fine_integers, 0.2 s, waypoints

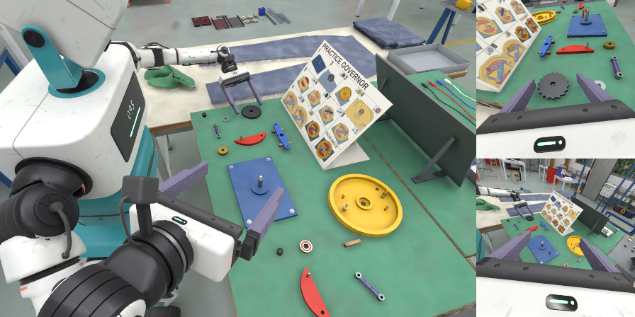R 369 -204 387, 48 77 -42, 87 -49 8, 128. L 445 440 32, 40 -74 -54, -88 -48 0, 108. Base. Camera 359 -446 735, 3 65 -76, 100 -5 0
36913,-20406,38745,-19604,-12120,-13235,12800,44466,44021,3198,20553,-12233,11300,10800,0,0,0

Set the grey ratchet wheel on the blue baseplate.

36928,-20412,38715,-19603,-12121,-13239,12800,44403,43947,2335,20554,-12243,11281,5942,9,0,1
